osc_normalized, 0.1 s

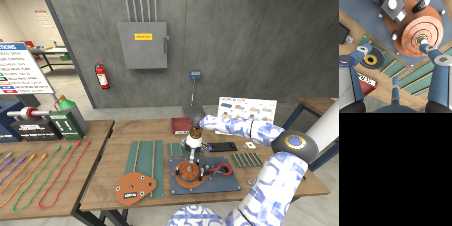R 481 12 111, 2 0 -100, -28 96 -1, 115, tips 0 -66 147, 57 33 147, -56 33 147. Base. Camera 27 151 743, 80 0 -60, -1 -100 0

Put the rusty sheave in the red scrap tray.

[-0.113, 0.035, -0.003, 0.000, 0.000, 0.000, -0.63, 0.000, 0.000, 0.000, 0.000, 0.000, 0.000, 0.000, 0.000, 0.000, 0.000, 0.000, 0.000]
